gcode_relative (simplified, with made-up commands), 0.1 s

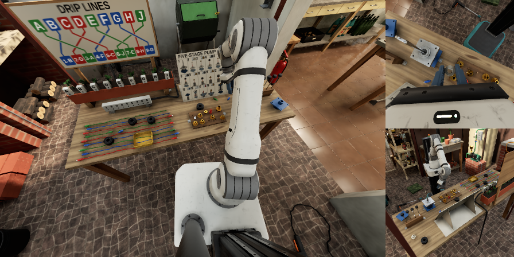R 594 -129 227, -34 -31 -89, -68 74 0, 26. Base. Camera -8 146 788, 52 -3 -85, -5 -100 0

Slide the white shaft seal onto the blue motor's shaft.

G91 G1 X1.4 Y-6.9 Z2.8 A-0.1 B0.0 C4.2 S15.9
